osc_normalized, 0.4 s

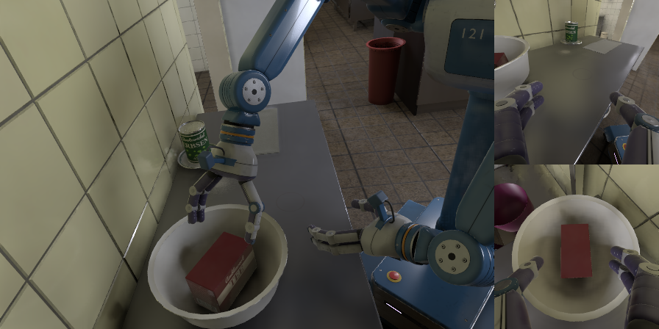R 781 -185 922, 54 14 -83, 27 -96 1, 100, tips 0 -59 145, 12 58 146, -12 58 147. L 594 -73 857, -11 -93 -36, -99 12 0, 100, tips 0 59 145, 12 -58 147, -12 -58 147. Camera 984 195 1335, -49 -66 -57, -73 67 -15

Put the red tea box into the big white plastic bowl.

[0.029, 0.014, 0.327, 0.013, -0.014, -0.002, -0.59, 0.000, 0.000, 0.000, 0.000, 0.000, 0.000, 0.000, 0.000, 0.000, -0.001, 0.003, 0.001, 0.000, 0.000, 0.000, -0.59, 0.000, 0.000, 0.000, 0.000, 0.000, 0.000, 0.000, 0.000, 0.000]
